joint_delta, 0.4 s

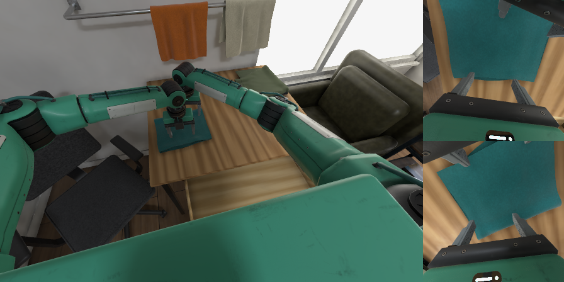R joints 65 12 -66 64 60 -93 -123, 710 -54 861, 1 2 -100, 20 98 3, 87. L joints 82 15 -100 86 83 -78 69, 589 -4 867, 0 0 -100, -6 -100 0, 87. Torso joints 653. Base. Head -14 54. Camera 127 -18 1433, 56 -14 -82, -25 -97 0

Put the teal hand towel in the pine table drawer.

R542403484333512520339503 L496494503493497498542503 B500500500
